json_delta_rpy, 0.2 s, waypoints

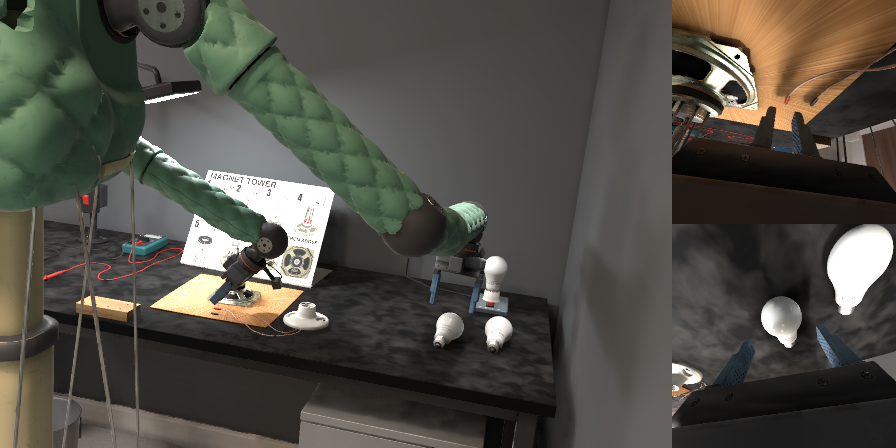R 655 -715 91, -24 6 -97, -22 -97 0, 88. L 579 -143 38, 1 61 -79, -100 2 0, 24. Base. Camera -1024 -777 659, 95 21 -23, 23 -97 8

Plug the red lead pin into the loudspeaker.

{"right": {"position": {"x": 0.1, "y": 0.0, "z": -0.2}}, "left": {"position": {"x": 0.1, "y": -1.2, "z": -13.5}, "rotation": {"roll": 0.0, "pitch": 0.0, "yaw": -0.3}}}
